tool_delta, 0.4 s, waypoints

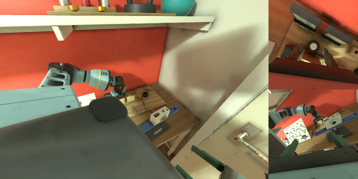R 171 347 83, -61 22 76, 78 33 53, 110. L -144 546 558, -19 95 24, 78 0 63, 70. Base. Head 51 39. Camera 615, 0 63 78, 100 0 0

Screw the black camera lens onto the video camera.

R500500500 L499501537500500500501
